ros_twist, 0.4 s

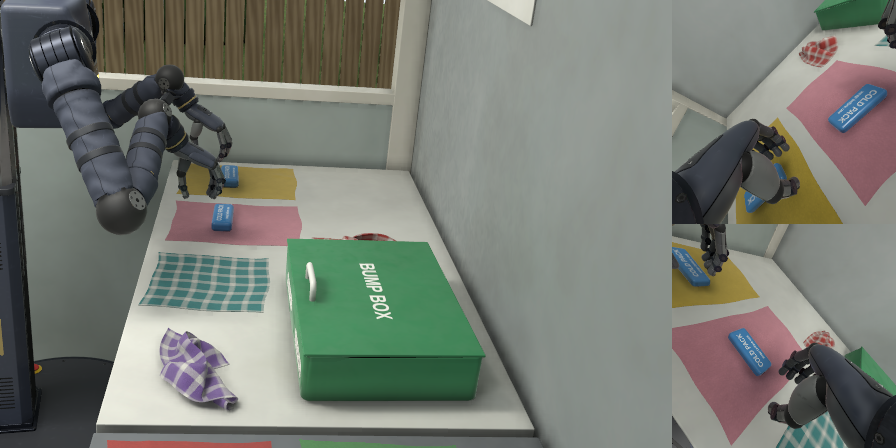R 352 -103 116, 0 0 -100, 98 20 0, 43, tips 15 17 124, 21 75 126, 4 75 125, -13 75 121, -27 77 109. L 402 159 116, 3 0 -100, -95 31 -3, 40, tips 15 -19 124, 21 -74 126, 4 -74 126, -12 -75 121, -27 -77 110. Base. Camera 187 -1924 832, 25 89 -39, 97 -23 8

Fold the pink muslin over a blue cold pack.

right_twist: {linear: {x: -0.035, y: 0.010, z: -0.072}, angular: {x: 0.00, y: 0.00, z: -0.13}}
right_gripper: {position: 0.038}
right_thumb: {thumb_x: 0.000, thumb_y: -0.001, thumb_z: 0.000}
right_index: {index_x: 0.000, index_y: 0.004, index_z: 0.000}
right_middle: {middle_x: 0.000, middle_y: -0.003, middle_z: 0.001}
right_ring: {ring_x: 0.000, ring_y: 0.000, ring_z: 0.000}
right_little: {little_x: 0.000, little_y: 0.000, little_z: 0.000}
left_twist: {linear: {x: -0.071, y: -0.097, z: -0.072}, angular: {x: 0.01, y: 0.04, z: -0.20}}
left_gripper: {position: 0.040}
left_thumb: {thumb_x: 0.000, thumb_y: 0.008, thumb_z: 0.001}
left_index: {index_x: 0.000, index_y: -0.005, index_z: 0.001}
left_middle: {middle_x: 0.000, middle_y: -0.004, middle_z: 0.000}
left_ring: {ring_x: 0.000, ring_y: 0.000, ring_z: 0.000}
left_little: {little_x: 0.000, little_y: 0.000, little_z: 0.000}
cmd_vel: {linear: {x: 0.000, y: 0.000}, angular: {z: 0.000}}
